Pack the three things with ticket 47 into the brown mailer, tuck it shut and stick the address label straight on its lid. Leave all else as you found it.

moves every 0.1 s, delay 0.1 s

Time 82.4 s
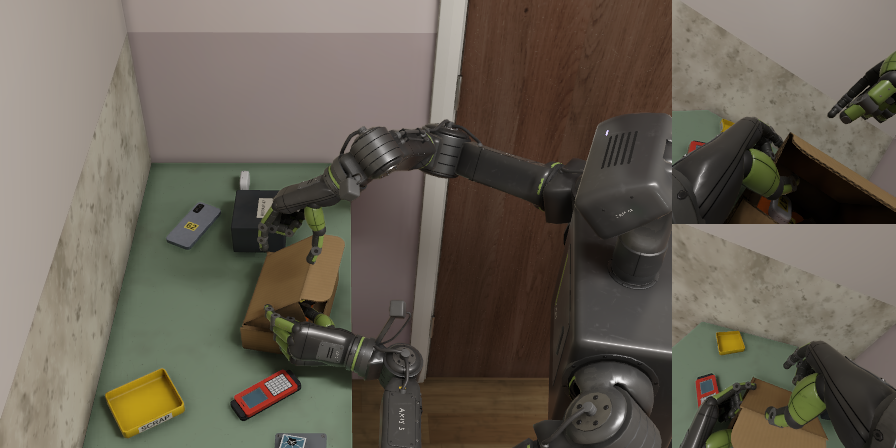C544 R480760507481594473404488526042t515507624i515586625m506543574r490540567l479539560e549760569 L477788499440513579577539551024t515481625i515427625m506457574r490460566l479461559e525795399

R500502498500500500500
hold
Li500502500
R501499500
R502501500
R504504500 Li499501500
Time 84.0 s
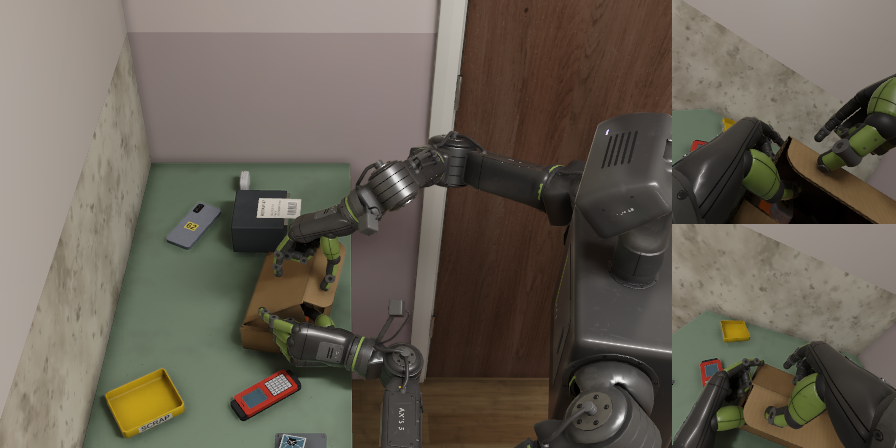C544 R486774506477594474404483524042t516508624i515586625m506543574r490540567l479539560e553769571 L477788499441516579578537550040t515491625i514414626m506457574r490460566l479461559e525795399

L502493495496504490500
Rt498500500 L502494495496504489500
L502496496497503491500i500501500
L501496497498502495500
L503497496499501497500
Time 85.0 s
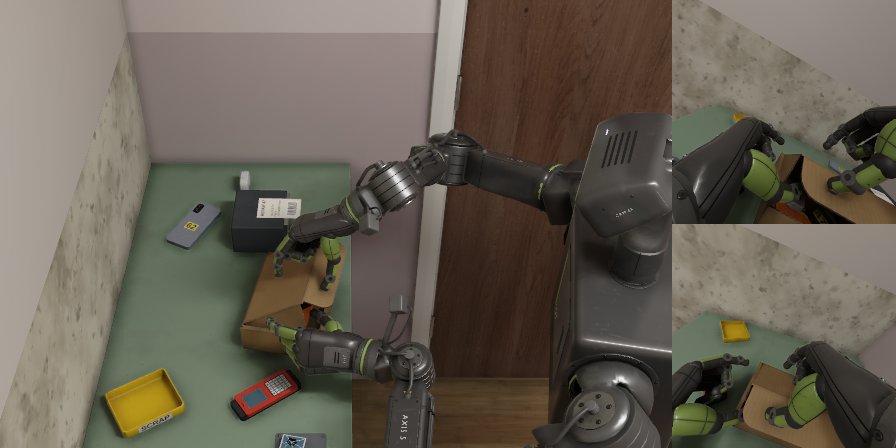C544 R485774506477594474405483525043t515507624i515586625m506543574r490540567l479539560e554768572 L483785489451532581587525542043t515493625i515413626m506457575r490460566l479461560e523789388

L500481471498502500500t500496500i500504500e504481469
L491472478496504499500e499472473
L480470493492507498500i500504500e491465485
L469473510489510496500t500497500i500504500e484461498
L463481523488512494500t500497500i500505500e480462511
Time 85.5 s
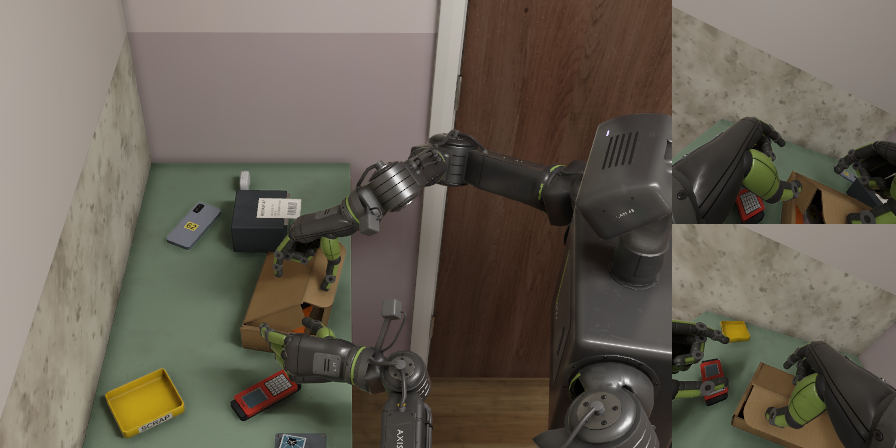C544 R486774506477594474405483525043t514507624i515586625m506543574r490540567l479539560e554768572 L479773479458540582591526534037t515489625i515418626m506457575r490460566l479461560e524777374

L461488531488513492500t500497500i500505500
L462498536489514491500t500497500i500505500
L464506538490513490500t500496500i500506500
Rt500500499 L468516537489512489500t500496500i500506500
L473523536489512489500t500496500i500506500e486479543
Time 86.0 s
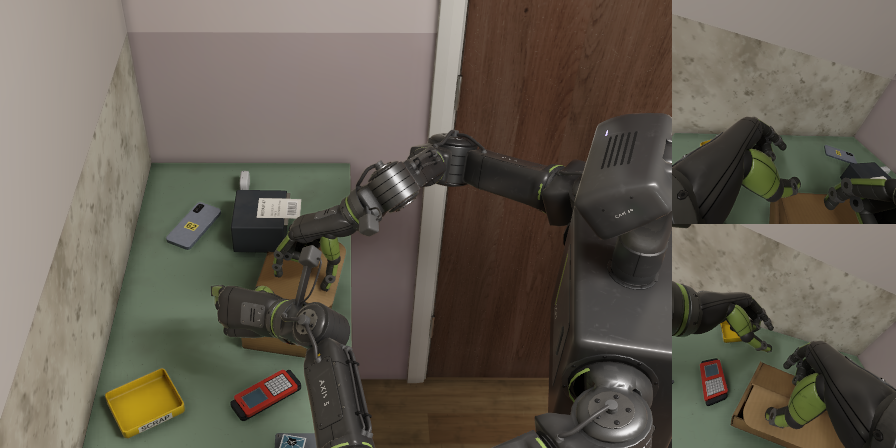C544 R485774506477594474405483525043t514507624i515586625m506543574r490540567l479539560e554768572 L459772496486561578599514506028t515484625i515426626m506457575r490460566l479461560e513760385

Rt501500499 L478527531491511491500t500496500i500506500e490484540
Rt501501500 L483527525493509493500t500496500i500506500e494493536
Rt501501501 L489523516494506496500t500495500i500506500
Rt501501501 L495517508497503498500t500495500i500506500
L499510502t500495500i500506500
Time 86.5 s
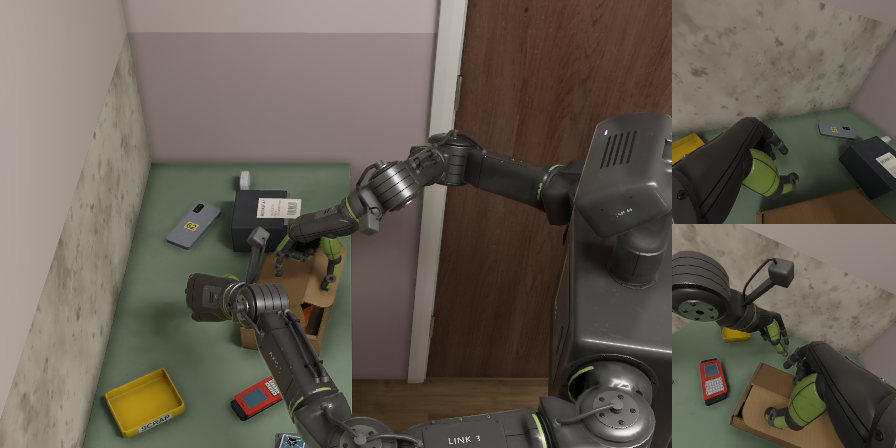C544 R485774506477594474405483525043t516507624i515586625m506543574r490540567l479539560e554768572 L450785509507572569599501489018t515478625i515434626m506457575r490460566l479461560e508754405

Rt502501500 Lt500495500i501507500
Lt500495500i501507500
L501499500499500500500t500495500i501507500
Lt500495500i501507500
Lt500495500i501506499
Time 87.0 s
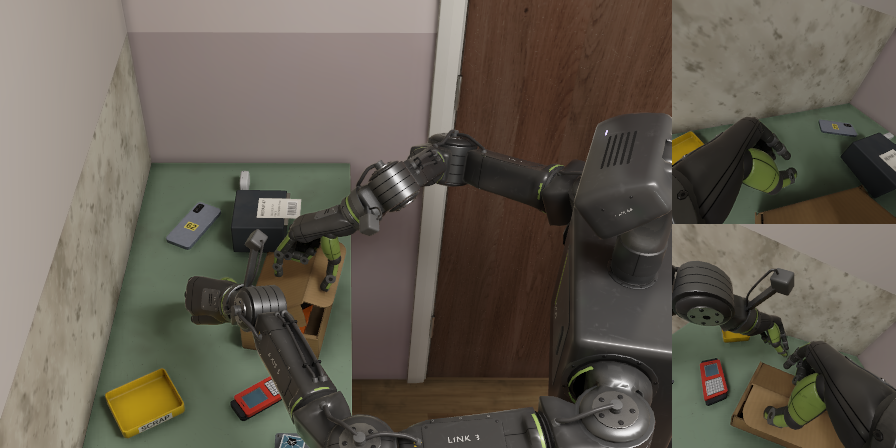C544 R486774506477594474405483525043t517507624i515586625m506543574r490540567l479539560e554768572 L450787509508572569599500489005t515471625i516444626m506457575r490460566l479461560e508755406

Lt500494500i500504499
Lt500494500
L503502499t500494500
Rt501501501 L505506498t500494500
L507510498t500494500
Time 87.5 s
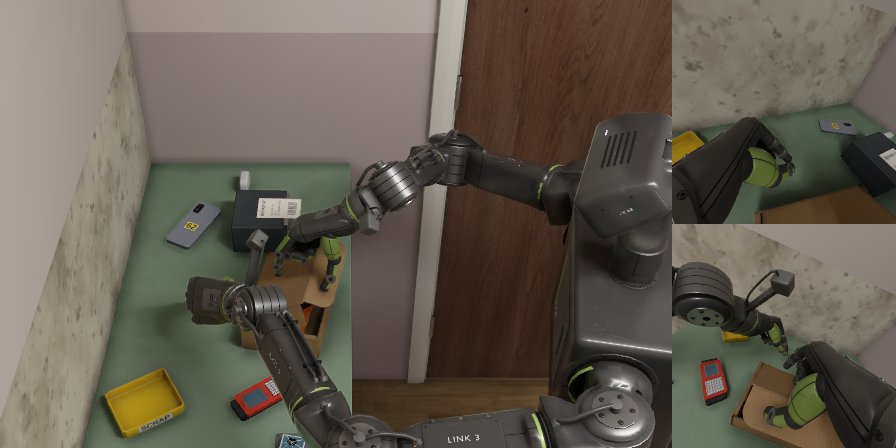C544 R485774506477594474405483525043t517507624i515586625m506543574r490540567l479539560e554768572 L450788509508572569599500489000t515463625i517449625m506457575r490460566l479461560e508755406

L509511498t500495498i501504499m500500499r500500499
R500502499501500501500 L509511498t501491497i502510497m500500497r500500497l500500498
R500504498501500503500 L509509498t500495498i501506498l501500497
R498506498501500505500 L508507498m500500497r500500497
R496508499502500508500 L508505498t500496499i500502499m500500497r500499498l500499498
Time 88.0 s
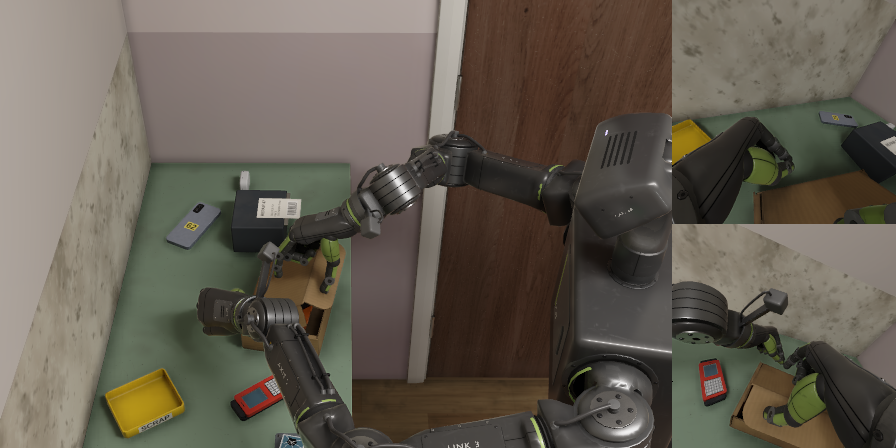C544 R485775506474593475405481524043t518507625i515586625m506543574r490540567l479539560e554769572 L454794509508572569599500489000t515461625i517450625m506457572r490460564l479461557e509759404

R494508500502500510500t501503499 L507504498t500497499i500499500m500500499r500499500l500499500
R491506501502500510500 L507503498m500500502r500500501l500500502
R491504501502500508500 L505502499500499500500i500498500m500500503r500500502
R493503501502500506500t500508500 Lt499498499i500501500r500500502
R495502501t500510500 Lt499494498i501506498r500500501
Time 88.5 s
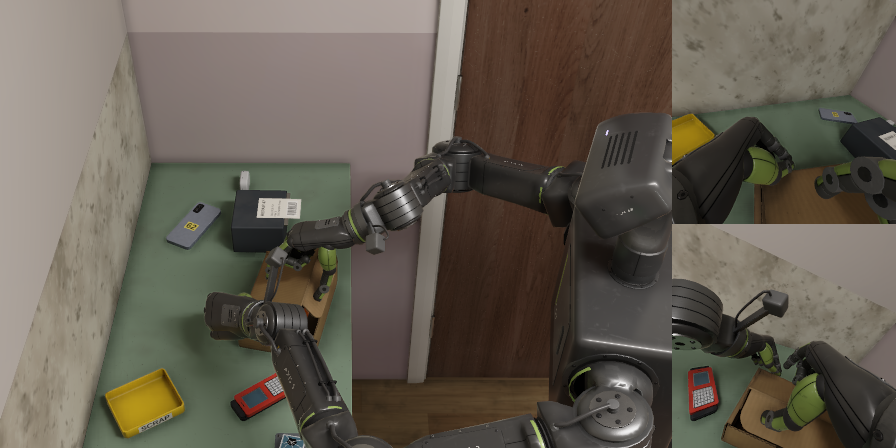C544 R481778506462590478408467523049t519501624i515586625m506543574r490540567l479539560e557773573 L457795508507572569599501490000t516459624i517448626m506457572r490460564l479461558e509761402

R496501500500501502500t499511500 Lt501481492i504520491m500500497r500500497l500500498
R497501500t499512500 Lr500500497l501500497
Rt499512500 Lt500488495i503515494m500500497r500500497
Rt499512500 Lt500498498i502505498m500500497r500500497l501499498
Rt499513501 Lt499500499i501503499m500500497l500499498
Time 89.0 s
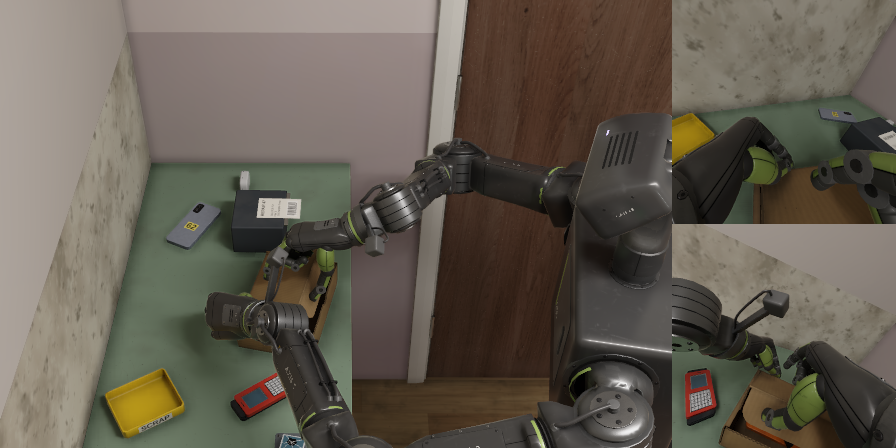C544 R480778506460589478409465523046t520504624i515586625m506543574r490540567l479539560e557774573 L457795508507572569599501490000t516456623i517447626m506456570r490460562l479461556e510761402

Lt499501499i500503499m500500497r500499498
Rt499512501 L502501499
Rt498512500 Lt499499499i501506498m500500501r500499500
Lt500492496i503514494m500500501
Rt498510500 Lt501486493i504520491m500499499r499499499l500499499
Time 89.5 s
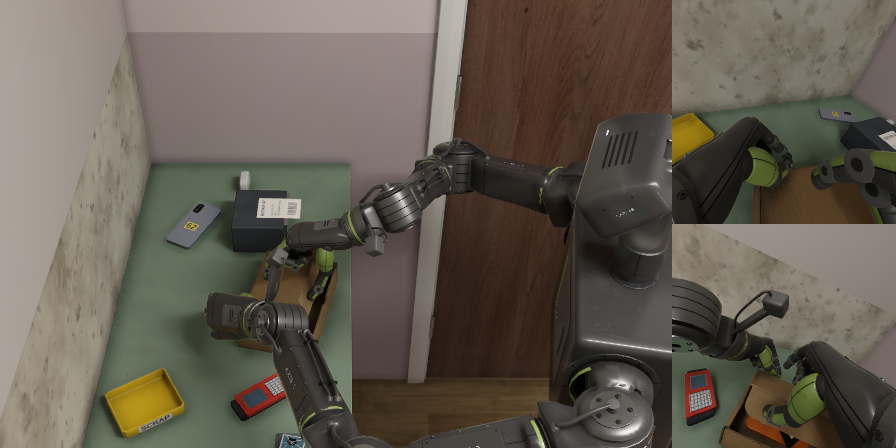C544 R480778506460589478409465523041t519508624i515586625m506543574r490540567l479539560e557774573 L457795508507572569599501490000t516456622i518446626m506457567r490459560l479460554e510761402

R499502501500501500500 Lt499495497i501510496m500500497r500499497l500499498
R499504501500501498500 Lt498503500i500502499m500500497
R498508501499501495500t498508499 Lt499504500i502501500m500500499r500499499
R498511501499501493500t497506499 Lt498510502i499497501m500500509r500502509l501502507
R498512501498502491500t497505500 Lt498511502m500500510
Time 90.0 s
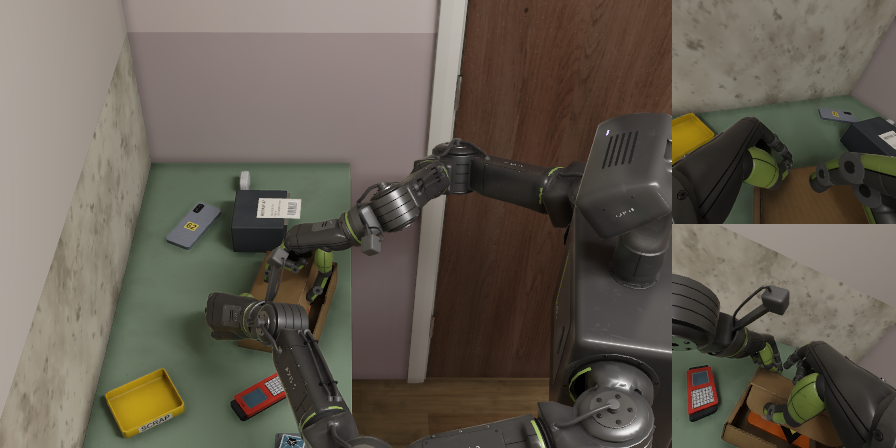C544 R481780506465591477408470524039t519511624i515586625m506543574r490540567l479539560e557774573 L457795508507572569599500490000t517456620i518445626m506456565r490458558l478459552e510761402

R498512501498502491500t497505500 Lt498511502
R499512502498501491500t497505500 Lt498510503i500501500l500500502
R500512502498501491500t497505500 Lt497510503i500502500
R500511501498501492500t497504500 Lt497513503
R501510500499501494500 Lt498504501i501511496m500500498r500499498l500500499
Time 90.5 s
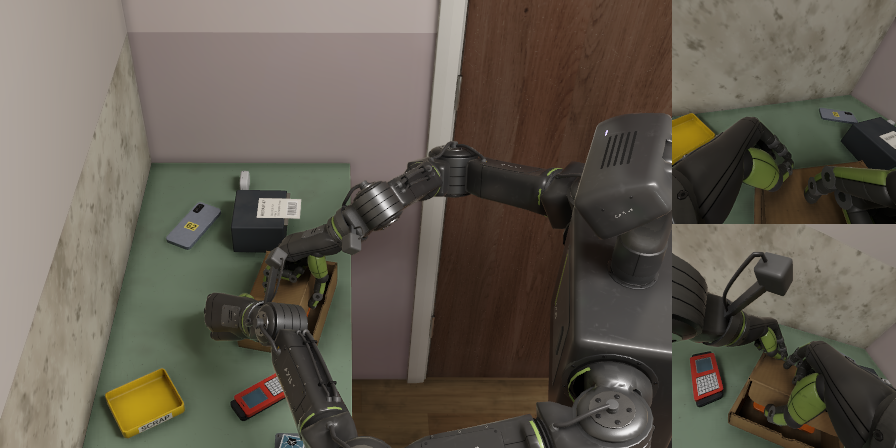C544 R481786507480594473404488527040t518510624i515586625m506543574r490540566l479539560e555774571 L457795508507572569599500490000t517458621i517444627m506456574r490460566l479461559e510761402

R503509500t498504500 Lt499496499i503518493m500500497r500500497l500500497
R504508500 Lt499491497i503520491m500500497r500500497
Rt499504500 Lt499492497i502517492m500500497r500500497l501500497
R501506501t499504500i499497501 Lt498501500i499508496m500500497r500500497l501499498
Ri499496501 L501501500t498509502i500501500m500500497r500500497l501499498
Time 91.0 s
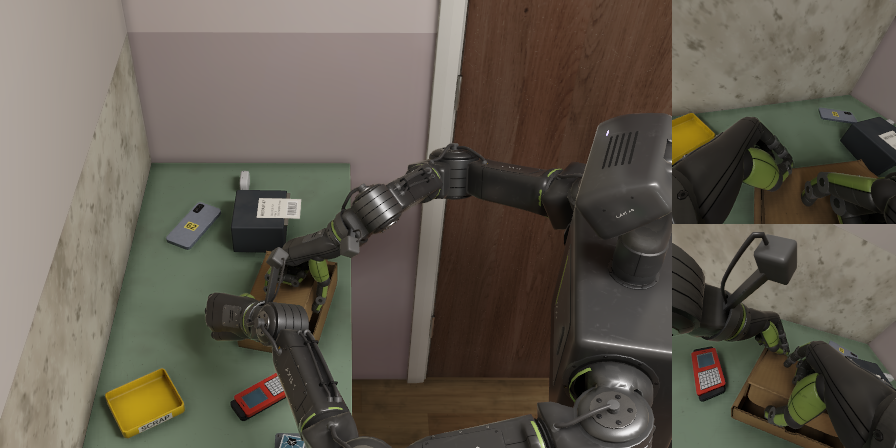C544 R482788506482594472404490527043t517508624i516589625m506543574r490540566l479539560e555775571 L457795508507572569599501490000t517457620i517449625m506456570r490460562l479461556e510761402

Rt499504500i499495501 Lt498509502i501500500m500500497r500500497l500500498
Lt498509502m500500497r500499498l500499498
R501507500500501497500t499507500i500494500m500500499r500500499 Lt498501500i501509496m500500499l500500499
R501508500500501496500t499509500i500492500m500500497r500500497l500500498 Lt499494497i502516492m500500499l500499499
R502509500499500494500 Lt499493497i503516492m500499498r499499498
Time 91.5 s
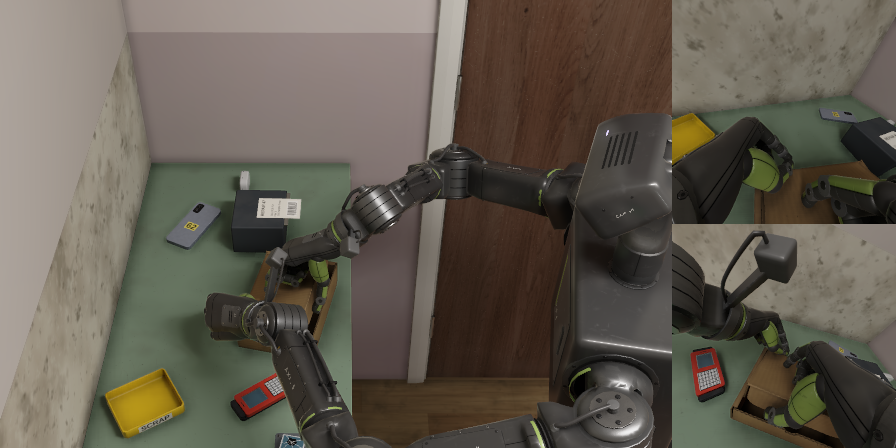C544 R481788506482594473405490528044t516507624i516589625m506543574r490540566l479539560e555775571 L457795508507572569599500490000t517459620i518449625m506456567r491459559l479459553e510761402

R502510500499500494500t499508500m500500497r500500497l501500497 Lt499498499i502511496m500500497r499499497l500500498
R502511500499500494500t500509500i500491501m500500497r500500498l501501498 Lt498507502i501501500m500500497l500499498
R502511500t500510500i499489501m500500497r500500497l501501498 Lt498510502i501498501m500500498r500499498
R501510500t501512499i500488500m500500497l500501498 Lm500500501r500499501l500500501
R501510500500500495500t501513499i499487500m500500497r500500497l500500498 Lt498506502i501504499m500500503r500500503l500501503
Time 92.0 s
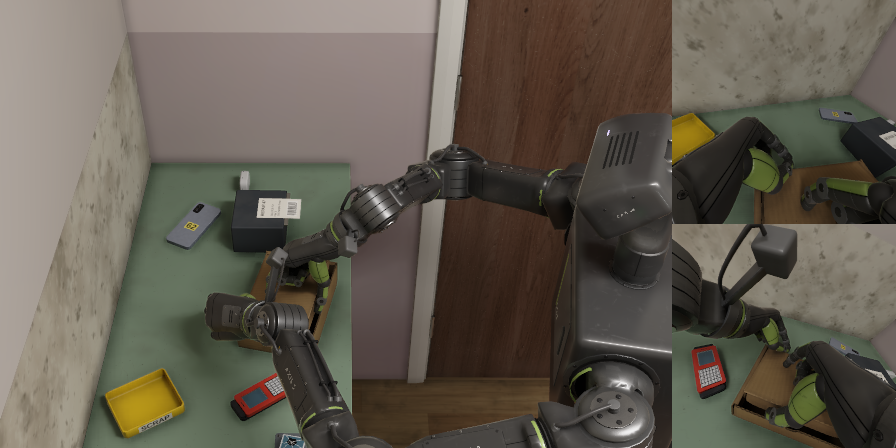C544 R482789507484595472404492528044t515507625i516589626m506543569r490540562l479540556e555776570 L457795508507572569599501490000t517459619i518448625m506456563r490458556l478458551e510761402

Rt501514499i499486500r500501498l500500498 Lt499499499i502512495
Rt501515499i499485500m500501498l500501498 Lt499494498i502517492m500500501r499500500l501500500
Rt501513499i499486500m500501498r499501498 Lt499495498i502513493m500500498r500499498l500499498
Rt501510499i499489500m500501498l500501498 Lt498504502i500503499m500500497
Rt501508500i499490500m500501498r500501498 Lt498510503i498497502r500499498l500499498
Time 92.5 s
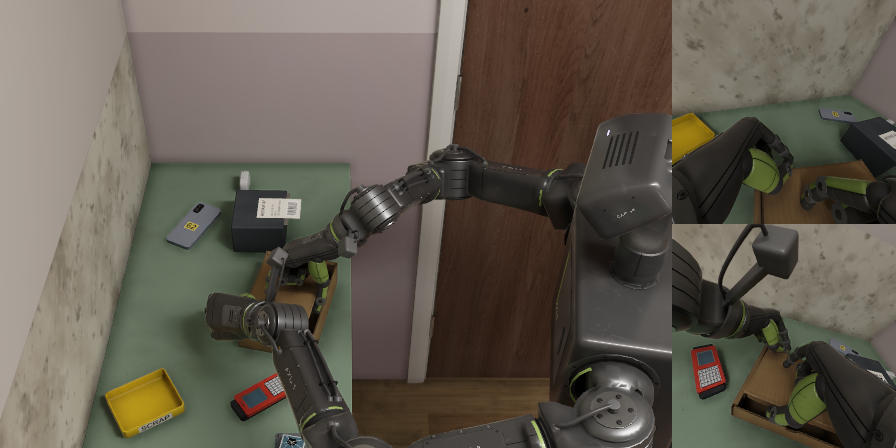C544 R482789507484595472404492528042t515510624i516588625m506544565r490541558l479541553e555776570 L457796508507572569599500490000t518458619i523452624m506456565r490458558l478458552e510761402

Rt500505500i499493500 Lt497511503i493495502m500499500r500500499l501500500
Rt501504500i499494500 Lm500500502r500501502l501501502
Rt501504500i499495501m500499502r500500501l500500501 Lt498503501i501508497m500500503r500501503
Rt501504500i499496501m500499503r500500502l500499502 Lt499495498i502516492r500500501
Ri499495501m500499503r500499503l501499503 Lt499493498i502516492m500500499r500499499l500500499
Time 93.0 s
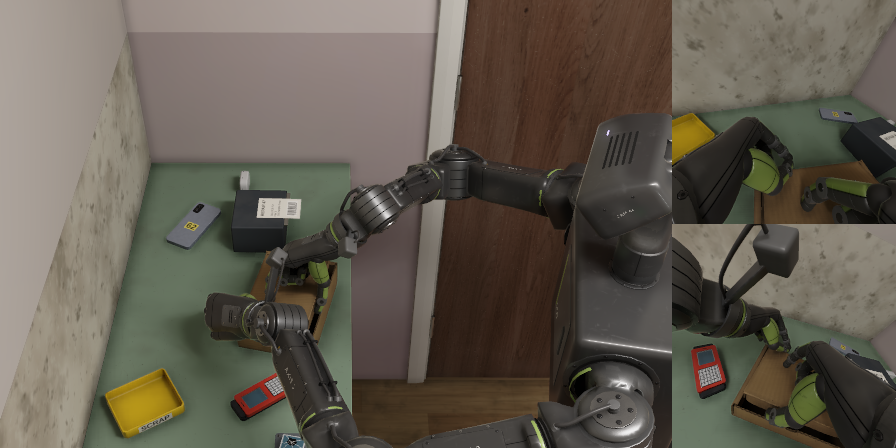C544 R482790507484595472404493528045t514506624i516588625m506545565r490542558l478541552e555776570 L457795508507572569599501490000t517459619i519450625m506456566r490458559l478459553e509761402

Rt501511500i499490500l501499502 Lt498498500i498509496m500500497r500499497l500499498
Rt501519499i499483500r499500500l501500500 Lt498507503i496499501
Rt502523498i500478499m500500498r499501498l500501498 Lt498511503i501497501
Rt502523498m500500497 L500500500500500500500i500498501m500500502r500500501l501501501
Rr500501497l500501498 Lm500500503r500501503l501501502
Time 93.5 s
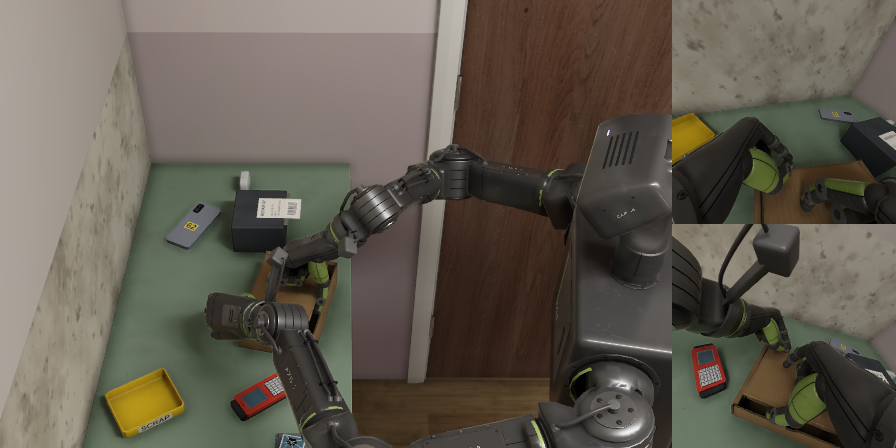C544 R482790507485595472404493528041t514510624i516588626m506544566r490542559l479541553e555776570 L457795508507572569599501490000t517459619i518448626m506456563r490457556l478458551e510761402

Rm500501498 Lt498508503i500501500m500500504l501501502
Lt498507503i499503499r500501502l500501502
Rt501517499i500480499r500501499 Lt498506503
R503507499t501509500i499488500m500499502r500500502l500500501 Li500499500m500501502r500500502l500500502
R504507499t501496501i499500501m500498507r500499504l501497503 Lt498506504i499494501m500501505r500500502l501501504
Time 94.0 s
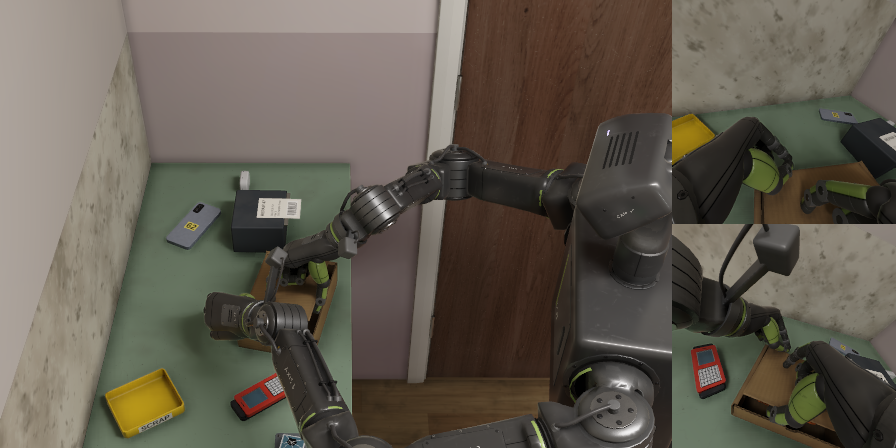C544 R482790507484595472404492528041t514511624i516588626m506545563r490543556l478542552e555776570 L457795508507572569599501490000t516460620i517449626m506456567r490459560l478460554e509761402

R504507499498500493500t501487500i499507500m500499507r500498508l500498504 Li499491501m500500506
R503507499497501490500t501487500i499507500m500500506 Lm500500505r500500502l500501504
R499508500497501489500t501491499i499507499m500500505r500500504l500500502 Lt498508503i499497499r500500502l500500502
R498508500498500489500t500497499i498505499r500500502l501500502 Lt498508503
R498508501498500491500 Lt498509504r500500502
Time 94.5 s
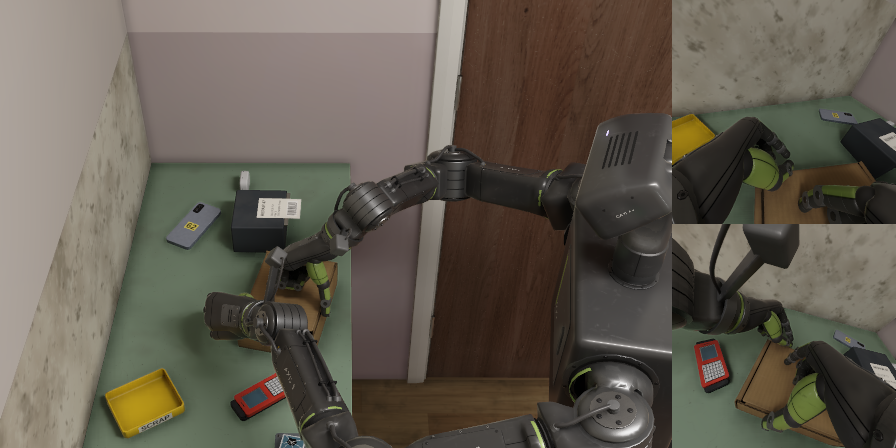C544 R483791506494595469404503529058t515496624i516595626m506543573r490541564l478539556e554775569 L457795508507572569599501490000t516460622i516441626m506456574r490459563l479461559e509761402

R499506501499500494500t500501500l500500502 Lt497509504
R500507501r500499501l500500502 Lt497510503
R500506500 Lt497511503r500501501
R500502500i498505499 Lt497512502
R501496501t500508500i499496499l500500501 L503502501t497513502r500501501
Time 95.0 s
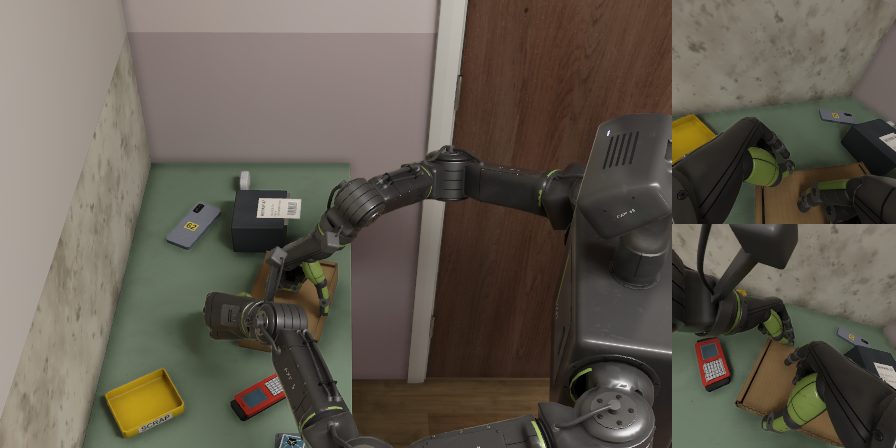C544 R482791506498595468404508528057t515497624i515594626m506543574r490540566l478539559e553775568 L456795508506572569599501490000t516461624i516441625m506456574r490459565l479461559e509761402

R501486502t500513500i500490499 Lt496513502
R502476505499500501500t500512500i501489500 Lt496512502
R504476518499499507500t500512500i501487500 Lt496509501
R506482532499498512500t500511500i500487500 Lt497510500i500497500
R507487541499498516500t500511500i500488500 L502497500t498507500
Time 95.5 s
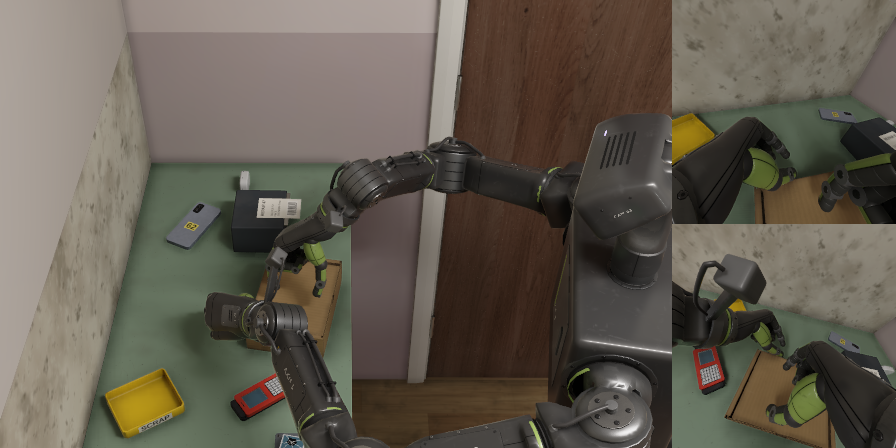C544 R483783512494594467404503528035t515512624i515581625m506543574r490540566l478539560e554772571 L457795508507572569599500490008t514471626i516441625m506456574r490460566l479461559e509761402

R508490545499498518500t500509500i500488500e549503536 L502492500t499504500
R508493545499498519500t500508500i500493500e555502534 L502481499500501500500t500501500
R508494545500498519500t500508500i500495500e556499529 L502472498499501500500t501496499
R508496543501498518500t500503500i500497500 L504464496497503501500t502493499
R507498542502499518500i500499500 L509461493495505501500t502493499
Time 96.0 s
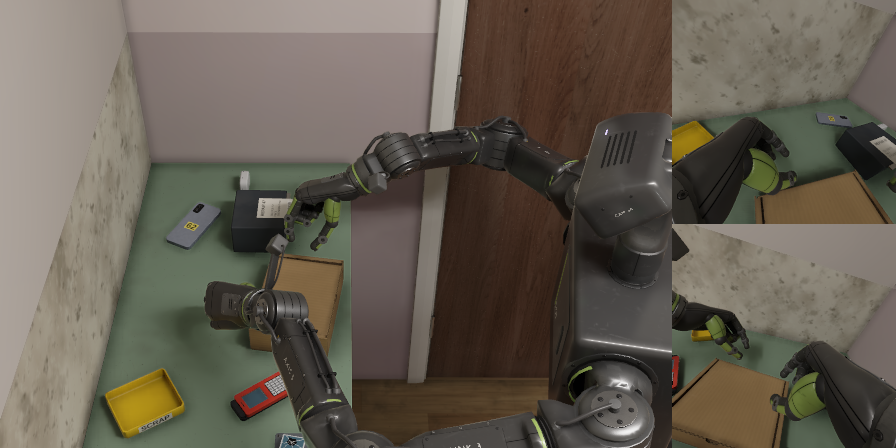C544 R486779536465587466407472524014t515526624i515568625m506543574r490540566l478539560e580773588 L458787508508573568599500488012t513474625i516438625m506456574r490460566l479461559e509757401

R507501539504500518500t500504499i500494499r500500499l501500499 L517466488493508501500
R507504535506501518500t500501500i500499500r500501500l501500500 L523478484492510500500
R507506530508502517500t501508498i501492498m500500499r500501499l500500499 L522492484494509500500e503489484
R506508525509503516500t500499500i500501500m500501500r500500501l500500501 L518504487497508501500e502498486
R506509520511503514500t499499500 L511509492499506501500
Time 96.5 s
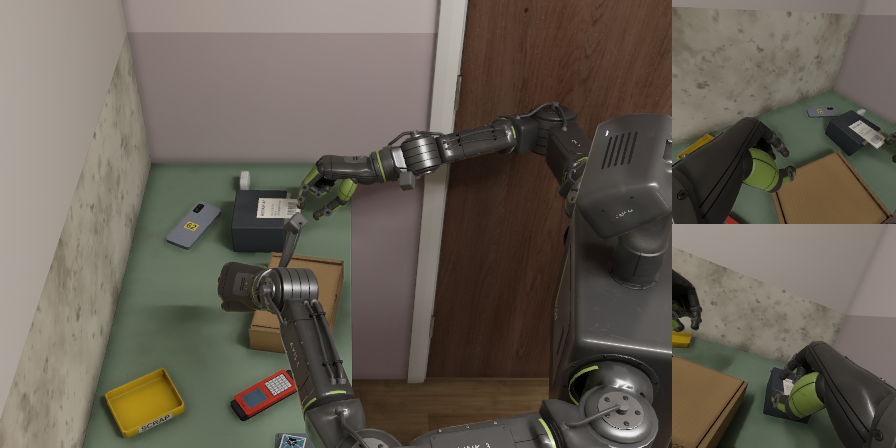C544 R488780556438575476422441519007t516531623i516562624m506543573r490541566l479539559e604769595 L468776501516580558597500474006t515468625i516438625m506456574r490460566l479461559e510747395

R505509517513503513500t499497501i499504501m500500501 L505507496500503501500
R505511514513504512500
R504510512513504512500r500500499e512530489
R502512509512503510500e509531487 L501499499
R501513507510503507500e506531485
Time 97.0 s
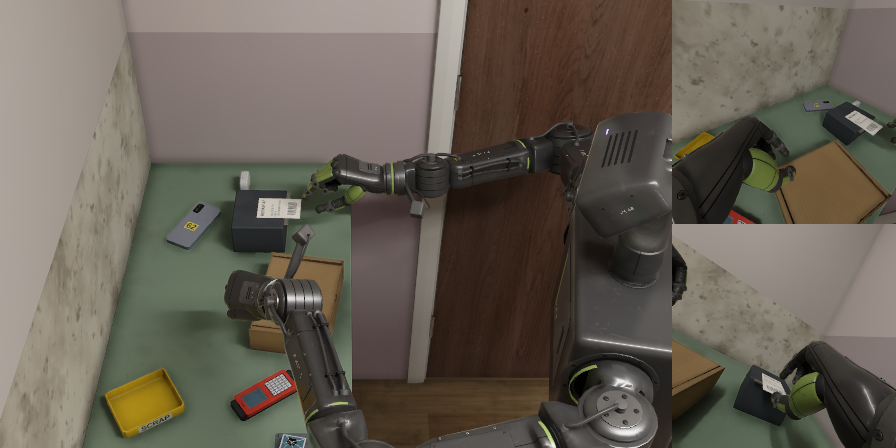C544 R490785565421562496438422507011t515528624i515565625m506543574r490540566l479539560e614779591 L470779500517581556595500470006t515468625i516438625m506456574r490460566l479461559e510748392

R499512504507502504500
R498510502503501502500
R499505500
hold
hold
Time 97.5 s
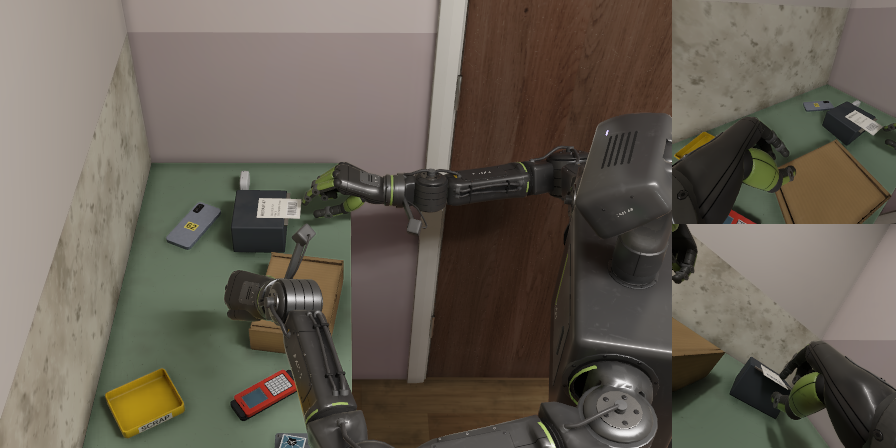C544 R489791567418558502442418502011t515528624i515565625m506543574r490540566l479539560e616789586 L470779500517581556595500470006t515468625i516438625m506456574r490460566l479461559e510749392

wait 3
R500498499
hold
R501498499
hold
hold
R497499499t500501500
R492500498t501506499i501495499m500500499r500500499l500500499
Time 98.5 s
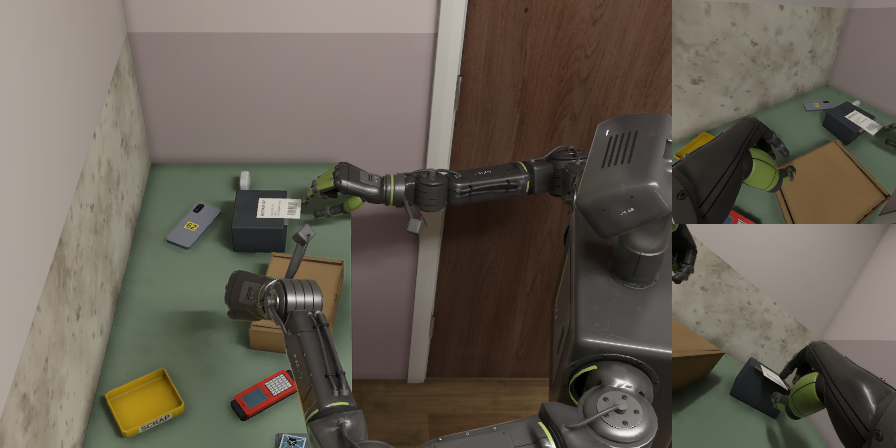C544 R489791567418558502442418502011t515528624i515565625m506543574r490540566l479539560e616789586 L470779500517581556595500470006t515468625i516438625m506456574r490460566l479461559e510749392

R488500498t500501500i500501500m500501500r500501500
R487500498t500504499i500497499m500500499
R488500498t499498501i499501501m500500501r500500501
R491500497
R496499498
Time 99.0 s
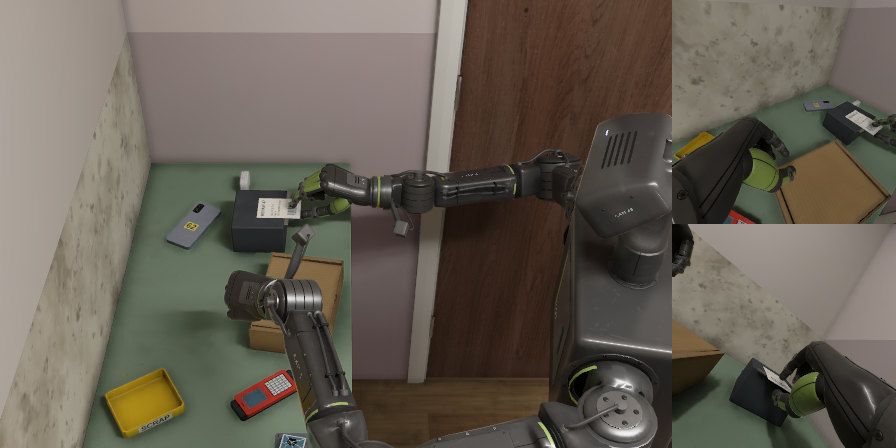C544 R482791567418558502442418502008t515531624i515564625m506543574r490540566l479539559e610791585 L470779500517581556595500470006t515468625i516438625m506456574r490460566l479461559e510749392

R499499499t500499500
hold
Rt501507500i501493500
R501498499t501506500
Rt500506500i501493500
Rt500506500i501493500
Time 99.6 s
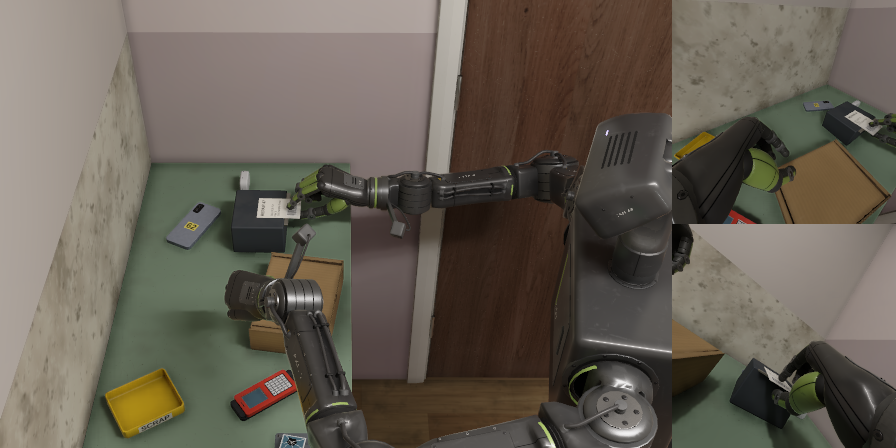C544 R482792567418558502442418502003t515534625i516559626m506544575r490540566l479539559e608791585 L470779500517581556595500470006t515468625i516438625m506456574r490460566l479461559e510749392

Rt500505500i501493500
Rt500506499i500498499
Rt500504498i501494498
R500500499501500500500t500507498i501490497m500500498r500500499
Rt501509497i503484495m500500497r500500497l500500497
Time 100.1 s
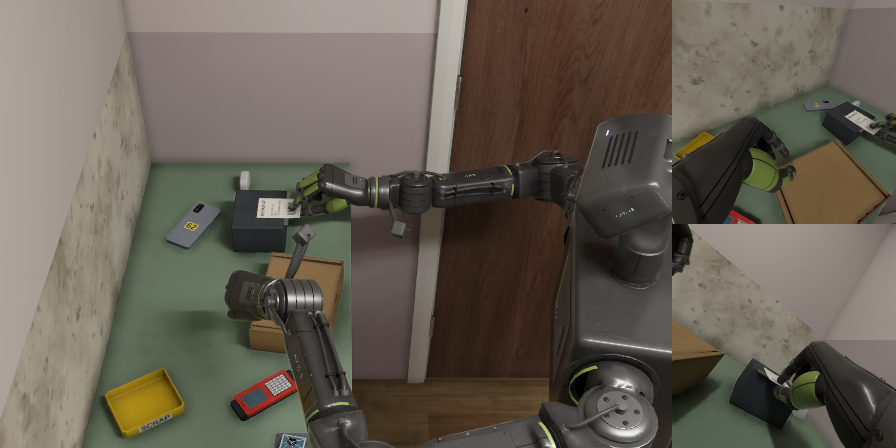C544 R482791567418558502442418502000t515539625i516556626m506544575r490540566l479539559e608791585 L470779500517581556595500470006t515468625i516438625m506456574r490460566l479461559e510749392

Rt501511496i503484494m500500497l501500497
Rm500500497r500500497
Ri502485495m500500497r500500497l501501498
Rt500508497m500500497r500500497l501501498
Rm500500497r500500497l500500498
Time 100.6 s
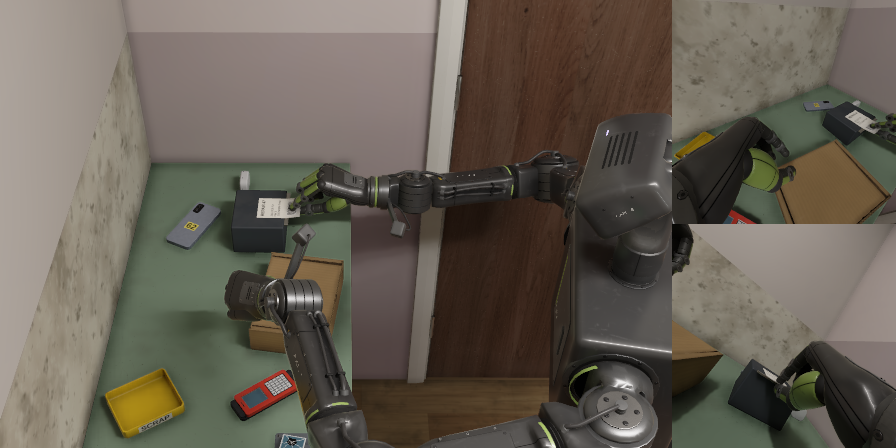C544 R482791567418557503443418502000t516541624i517554626m506544570r490540562l479539556e608792585 L470779500517581556595500470006t515468625i516438625m506456574r490460566l479461559e510749393

Rm500500497r500500497l500500498
R501501499t500509497m500500497l500500498
R502498499m500500497r500501497l500501498
R503494498
R505489498t500509497m500501498l500501499
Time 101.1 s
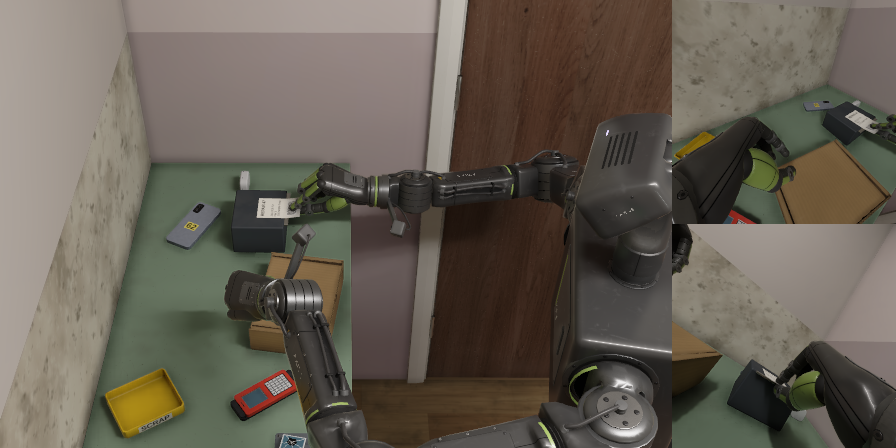C544 R482790567418557503443418502000t516540624i518553626m506544566r491540558l479540553e608791585 L470779500517581556595500470006t515468625i516438625m506456574r490460566l479461559e510749393

R508483497m500501498r499501499l500501499
R508474495
R504470490
R501469476500501500500t502510497i500490496r500502499
R501472462e479495501
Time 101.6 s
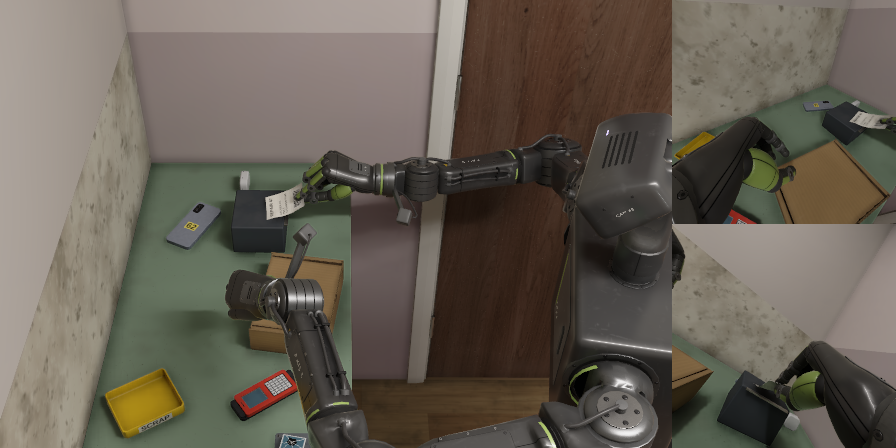C544 R484781565418557503443418502000t515540624i518550625m506545563r490542557l478542551e608784590 L470779500517581556595501470006t515468625i516438625m506456574r490460566l479461559e510748392

R503478452501502500500e473507494
R504484447501502500500e467519486
R503489446500503501500e462527477
R503493446500503501500t503511496i501492497
R502497446500503501500
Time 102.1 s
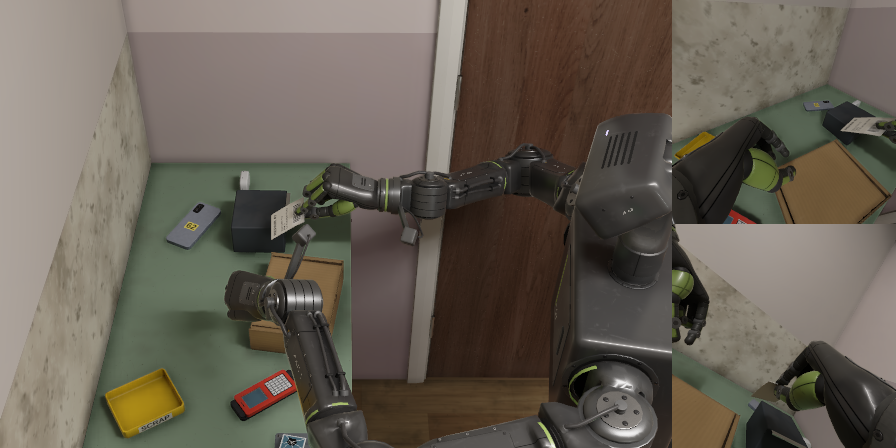C544 R485771540418557506443418504000t515539624i517549625m506545563r490543556l478542551e593789584 L470779500517581556595500470006t515468625i516438625m506456574r490460566l479461559e510749392

R502503448500504501500
R502508456500505500500e471527459
R502513466499505499500e481520466
R501513481499504499500
R501511492
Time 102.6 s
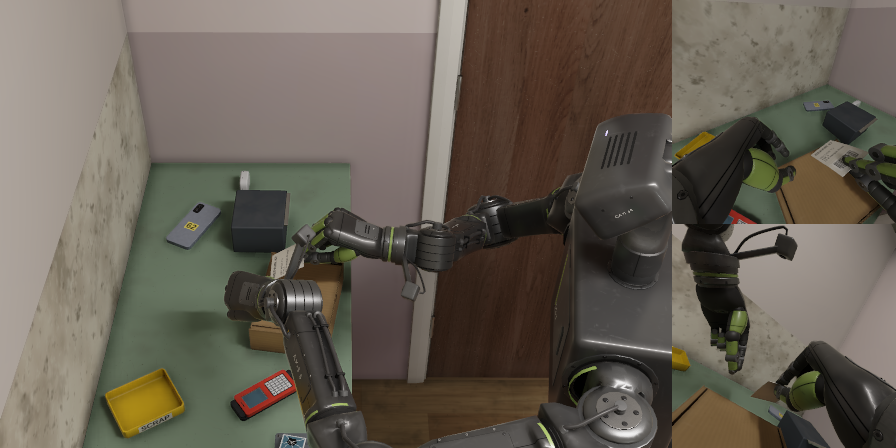C544 R485774516419557513444418509000t515539624i517549625m506545563r490543556l478542551e576804564 L470779499517581556595500470006t515468625i516438625m506456574r490460566l479461559e510748393

hold
R501501500
R501499500
hold
Rt504512496i501493497
